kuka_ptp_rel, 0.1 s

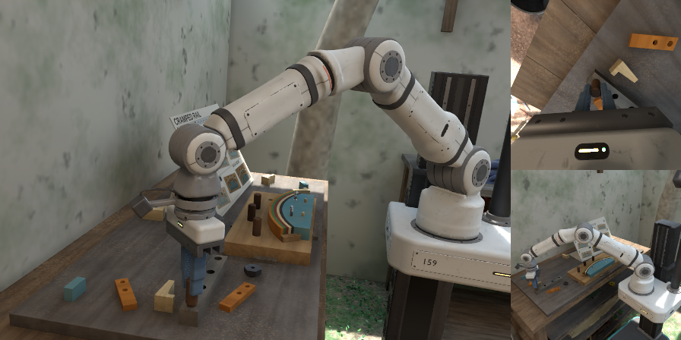R joints 43 52 67 0 62 -3, 560 -463 93, 0 0 -100, -64 -77 0, 18. Torso joints 469. Base. Camera 1165 -223 457, -94 -23 -25, -26 96 7

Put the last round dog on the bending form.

PTP_REL {A1 0.17, A2 -1.45, A3 0.00, A4 0.00, A5 1.44, A6 -0.16}
GRIP(0.1)
